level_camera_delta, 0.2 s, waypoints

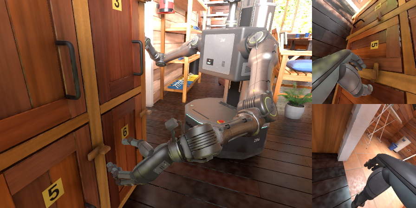R -188 226 1404, 0 100 0, -92 0 -39, 114, tips 18 -13 147, 25 124 148, 5 125 149, -15 125 145, -33 123 122. L -106 321 445, -78 9 62, 42 -66 63, 60, tips 18 -17 148, 25 -95 150, 5 -95 149, -15 -96 145, -32 -98 130. Camera 737, 0 34 94, 100 0 0

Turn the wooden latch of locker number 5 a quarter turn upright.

R500500500 L485502501508493502501t500501500i500500500m500501500r500500500l500500500
